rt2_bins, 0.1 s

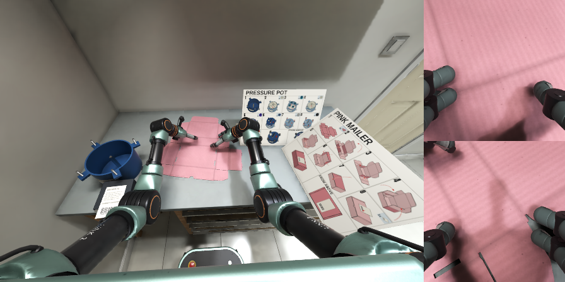R 664 -61 826, 36 54 -76, 78 -62 -8, 72, tips 0 -46 146, 12 44 147, -12 43 147. L 713 98 827, 51 -39 -76, -54 -84 8, 72, tips 0 46 145, 12 -44 146, -12 -43 147. Base. Head -3 48. Camera 132 -4 1421, 67 -3 -75, -5 -100 0

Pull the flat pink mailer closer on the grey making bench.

0 122 125 128 128 128 129 107 128 128 128 128 128 128 128 128 128 117 127 128 128 128 116 112 128 128 128 128 128 128 128 128 128 128 128 128 128 128
